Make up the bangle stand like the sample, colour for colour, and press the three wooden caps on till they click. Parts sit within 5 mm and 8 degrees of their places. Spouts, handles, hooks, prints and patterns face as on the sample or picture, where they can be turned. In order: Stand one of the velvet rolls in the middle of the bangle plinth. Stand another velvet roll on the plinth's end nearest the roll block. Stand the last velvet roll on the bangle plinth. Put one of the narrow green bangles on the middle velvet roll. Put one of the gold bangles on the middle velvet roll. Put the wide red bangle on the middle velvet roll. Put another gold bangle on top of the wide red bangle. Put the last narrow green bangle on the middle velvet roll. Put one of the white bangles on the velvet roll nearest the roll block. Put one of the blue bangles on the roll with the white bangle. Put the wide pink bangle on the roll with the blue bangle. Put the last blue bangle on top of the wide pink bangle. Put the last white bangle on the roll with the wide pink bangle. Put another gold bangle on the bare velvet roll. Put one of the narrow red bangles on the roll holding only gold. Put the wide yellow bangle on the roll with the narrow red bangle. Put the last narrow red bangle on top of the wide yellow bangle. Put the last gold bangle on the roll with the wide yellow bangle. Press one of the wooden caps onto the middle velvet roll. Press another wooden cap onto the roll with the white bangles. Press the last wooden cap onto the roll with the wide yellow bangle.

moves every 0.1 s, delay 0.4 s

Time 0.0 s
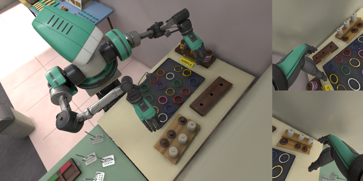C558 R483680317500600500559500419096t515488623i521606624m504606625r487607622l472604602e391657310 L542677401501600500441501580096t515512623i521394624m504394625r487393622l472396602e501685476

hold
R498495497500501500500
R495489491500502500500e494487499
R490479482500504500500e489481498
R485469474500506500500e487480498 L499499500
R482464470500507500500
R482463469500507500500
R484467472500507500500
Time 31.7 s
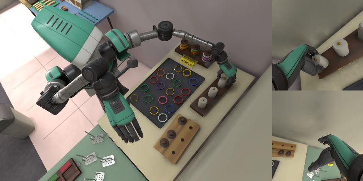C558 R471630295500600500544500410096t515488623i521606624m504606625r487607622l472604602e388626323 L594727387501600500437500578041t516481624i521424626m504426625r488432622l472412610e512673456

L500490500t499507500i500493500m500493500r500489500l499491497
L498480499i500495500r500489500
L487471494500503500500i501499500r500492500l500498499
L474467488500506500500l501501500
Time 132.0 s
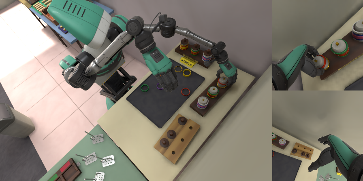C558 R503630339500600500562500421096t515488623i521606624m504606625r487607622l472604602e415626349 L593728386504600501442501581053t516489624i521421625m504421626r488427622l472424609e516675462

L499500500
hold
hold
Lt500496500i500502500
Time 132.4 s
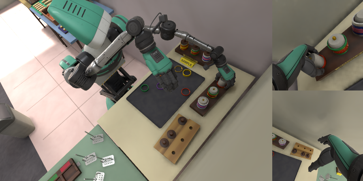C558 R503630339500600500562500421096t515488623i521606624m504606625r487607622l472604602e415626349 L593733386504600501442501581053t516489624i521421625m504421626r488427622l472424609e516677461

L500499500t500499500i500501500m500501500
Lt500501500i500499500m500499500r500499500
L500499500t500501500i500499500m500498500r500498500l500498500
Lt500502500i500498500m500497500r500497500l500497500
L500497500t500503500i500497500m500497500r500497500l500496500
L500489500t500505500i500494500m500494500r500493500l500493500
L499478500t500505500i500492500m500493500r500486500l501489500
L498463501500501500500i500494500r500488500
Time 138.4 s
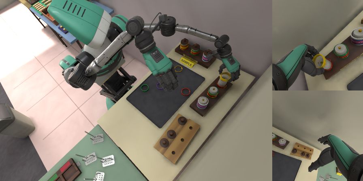C558 R503630339500600500562500421096t515488623i521606624m504606625r487607622l472604602e415626349 L593714386502600500446501584053t516487625i521419626m504419625r488424622l472410609e517669461

L500523501
L500526500
L500525500
L499519500
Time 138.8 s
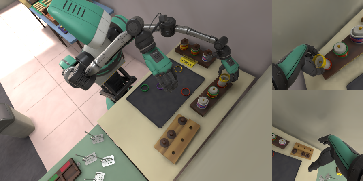C558 R503630339500600500562500421096t515488623i521606624m504606625r487607622l472604602e415626349 L593720386502600500446501584053t516487625i521419626m504419625r488424622l472410609e517672462

L500511501
L500504500
L500501500
hold
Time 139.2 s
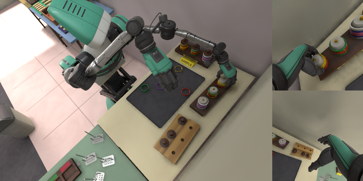C558 R503630339500600500562500421096t515488623i521606624m504606625r487607622l472604602e415626349 L593730386502600500446501584053t516487625i521419626m504419625r488424622l472410609e516676461

hold
hold
Lt500496500i499503500m500501500
L500499500t500499500i500501500
Lt500501500i500499500m500499500r500499500
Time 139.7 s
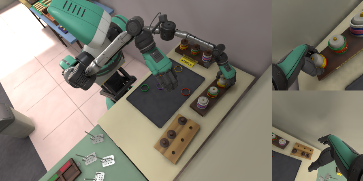C558 R503630339500600500562500421096t515488623i521606624m504606625r487607622l472604602e415626349 L593731386502600500446501584054t516488625i521419626m504419626r488424622l472410609e516677460

Lt500501500i500499500r500498500l500499499
Lt500502500i500498500m500497500r500497500l500498499
L499498500t500503500i500497500m500497500r500497500l500497499
L499489500t500506500i500494500m500494500r500493500l500493498
L499478500501501500500t500506500m500495500r500489500
L498466500500504501500i500496500m500496500e501483500
L493461499500509501500l499499500e501481502
L483467500500514500500l499501500
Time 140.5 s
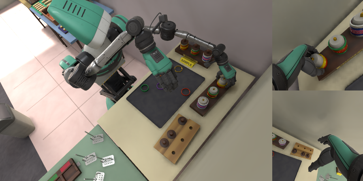C558 R503630339500600500562500421096t515488623i521606624m504606625r487607622l472604602e415626349 L593730386502600500446501584059t515490625i521416626m504416625r488421622l473410609e516676461

L472479499500518500500l499502501
L466487498500520500500l500502501
L463492498500520501500
L462496498500520501500
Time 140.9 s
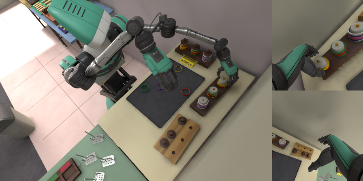C558 R503630339500600500562500421096t515488623i521606624m504606625r487607622l472604602e416627349 L591717386501600501454500589069t515495625i521411626m504411625r488411622l473406607e517670463

L462499498500520501500
L462500498500521501500
L463500498500521501500
L463502498500520500500
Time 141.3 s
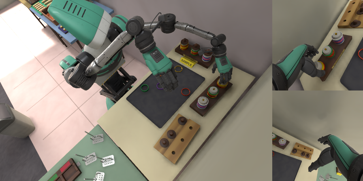C558 R503630339500600500562500421096t515488623i521606624m504606625r487607622l472604602e416627349 L577712385502600500480500598069t515496625i521411626m504411625r488411622l472408608e517670472

L463503498500520500500e499501507
L463507498500520501500
L465510498500520501500
L467517499501520501500
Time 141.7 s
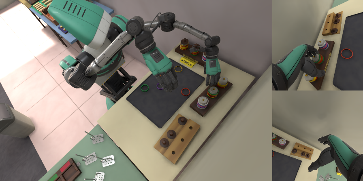C558 R503630339500600500562500421096t515488623i521606624m504606625r487607622l472604602e416627349 L562712384502600500510500599069t515496625i521411626m504411625r488411622l472409608e517672476

L471521499500520501500
L476527499500520501500
L483531499500520500500
L489532499500518500500
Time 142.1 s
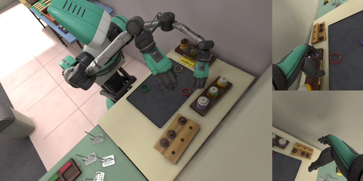C558 R503630339500600500562500421096t515488623i521606624m504606625r487607622l472604602e415626349 L547715383502600500538499592069t515496625i521411626m504411625r488411622l472409608e517674477

L493531499500515500500e498510486
L497524500500509500500e499506490
L499515500
L500506501
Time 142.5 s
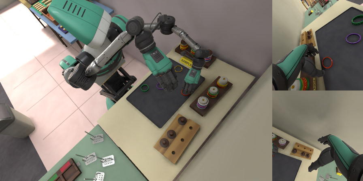C558 R503630339500600500562500421096t515488623i521606624m504606625r487607622l472604602e415626349 L538727382502600500563499577069t515496625i521411626m504411625r488411622l472409608e516679472

hold
L500500500
hold
L500501500t500498500i500501500m500503500r500503500l500503501
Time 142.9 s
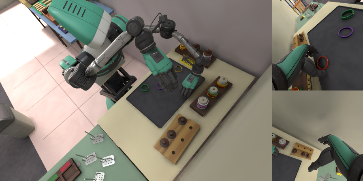C558 R503630339500600500562500421096t515488623i521606624m504606625r487607622l472604602e415626349 L537736382501600499572499570069t515496625i521411626m504411625r488411622l472409608e516681470

L500507500500500501500t500496500i500504500m500505500r500505500l500505501
L500515500l500505501
L500516500t499496500i500504500m500505500r500505500l500504500
L500512500t499496500i500504500m500505500r500505500l500504500
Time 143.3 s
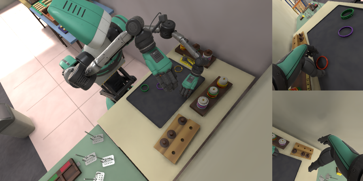C558 R503630339500600500562500421096t515488623i521606624m504606625r487607622l472604602e415626349 L537736382502600499571499570069t515496625i521411626m504411625r488411622l472409608e516681470

L500506500t500496500i500504500m500505500r500505500
L500503501501500500500t500496500i500504500m500505500r500505500l500504500
Li500505500m500505500r500505500
L500502501t500495500i500505500m500505500r500505500l500503500
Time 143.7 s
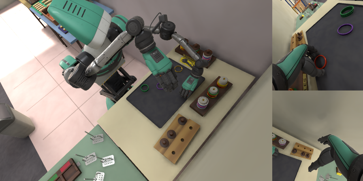C558 R503630339500600500562500421096t515488623i521606624m504606625r487607622l472604602e415626349 L537742382500600499572500570059t515491625i521416626m504418625r488418622l472416610e516684469

L500497501t500500499i500505500m500505500r500505500l500503500
L501491501500499500500t500498500i500501500m501500500r500502500l500504500
L502479500500494500500t500495500i500501500
L502470500500487500500
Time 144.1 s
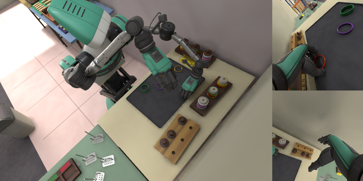C558 R502630339500600500562500421096t515488623i521606624m504606625r487607622l472604602e415626349 L537742382500600500572500570055t515490625i521420626m504420625r488423622l472420610e516684468

L505466501500483500500t500493500i500503500m500502500r500501500l500502500
L510466501500482500500i500504499m499503499e502484516
L516468501500481500500e502484512
L520471501500481500500e501486509
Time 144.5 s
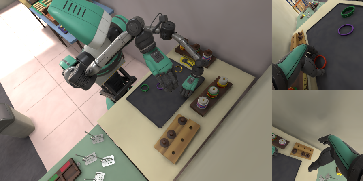C558 R503630339500600500562500421096t515488623i521606624m504606625r487607622l472604602e416626349 L537736382500600500567500574054t515490624i521420626m504420626r488426622l472424610e516682472

L525476501500481500500
L529479501500481500500
L531484502500481500500
L533487502500482500500
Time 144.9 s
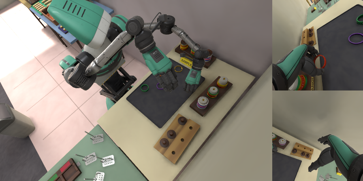C558 R503630339500600500562500421096t515488623i521606624m504606625r487607622l472604602e415626349 L542723383500600500545500589053t515489625i521421625m504421625r488427622l472425610e517676477

L534491502500482499500
L534493501500481499500
L534493501500481499500
L535494502500481499500
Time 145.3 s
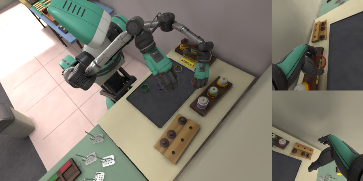C558 R503630339500600500562500421096t515488623i521606624m504606625r487607622l472604602e415626348 L554715383500600500519500598053t515489625i521421625m503421625r488427622l472425610e517672477

L535495502500481499500
L535495502500482500500
L535496502500482500500
L535499501500482499500
